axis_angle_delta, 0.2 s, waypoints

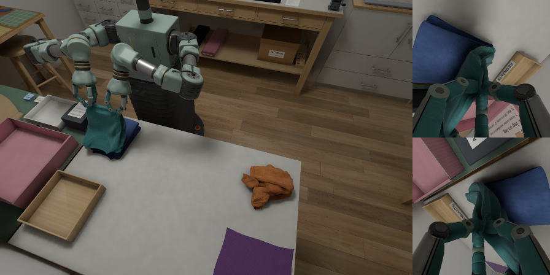R 499 -86 184, 50 10 -86, -46 87 -18, 5, tips 0 -10 144, 5 9 143, -12 1 144. L 501 61 185, 51 -12 -85, 49 85 17, 3, tips 0 9 142, 10 -5 142, -8 -4 142. Base. Camera 983 616 863, -56 -18 -81, -30 95 0

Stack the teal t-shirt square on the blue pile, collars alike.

right position: -4.1 0.2 -5.5; rotation: 0.15 0.98 -0.12 1.1; gripper: 2.5; thumb: 0.0 2.4 -1.7; index: -2.6 -2.0 -2.6; middle: 3.2 -1.3 -2.6
left position: -4.1 0.2 -5.6; rotation: 0.27 0.96 0.03 0.9; gripper: 1.9; thumb: 0.0 -1.9 -1.3; index: -2.8 1.6 -2.2; middle: 2.5 1.3 -2.1
base: 0.0 -0.1 0.0
